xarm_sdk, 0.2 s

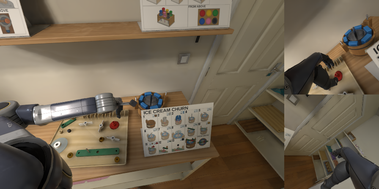R 357 -401 1280, 26 -33 -91, 89 -29 36, 96, tips 15 -12 123, 21 106 124, 4 106 125, -13 107 122, -28 104 102. L 453 253 1079, 0 0 -100, -94 -34 0, 38, tips 15 -20 124, 23 -73 125, 6 -74 125, -10 -40 66, -22 -39 60. Base. Camera 112 22 1597, 69 20 -69, 28 -96 0
right.set_servo_cartesian([357.0, -401.2, 1279.6, 158.4, 12.4, 66.8])
right.set_gripper_position(850)
right.move_thumb(14.9, -12.0, 123.1)
right.move_index(21.1, 105.6, 124.2)
right.move_middle(4.0, 106.3, 125.3)
right.move_ring(-12.5, 106.7, 121.6)
right.move_little(-28.1, 104.4, 102.2)
left.set_servo_cartesian([452.8, 252.7, 1079.4, -179.8, -0.2, -70.3])
left.set_gripper_position(339)
left.move_thumb(15.0, -20.1, 124.0)
left.move_index(23.4, -73.3, 125.2)
left.move_middle(6.4, -73.5, 124.8)
left.move_ring(-10.3, -40.1, 65.7)
left.move_little(-21.6, -39.1, 59.7)
base.move(0.0, 0.0, 0.0)

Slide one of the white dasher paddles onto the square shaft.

right.set_servo_cartesian([356.9, -401.2, 1279.6, 158.4, 12.5, 66.8])
left.set_servo_cartesian([410.3, 279.4, 1069.0, -179.9, -0.1, -72.0])
left.set_gripper_position(354)
left.move_thumb(15.0, -19.0, 124.4)
left.move_index(24.4, -74.6, 125.2)
left.move_middle(6.4, -74.2, 125.4)
left.move_ring(-10.3, -40.0, 65.7)
left.move_little(-21.4, -39.1, 59.8)
base.move(0.0, -0.1, 0.0)
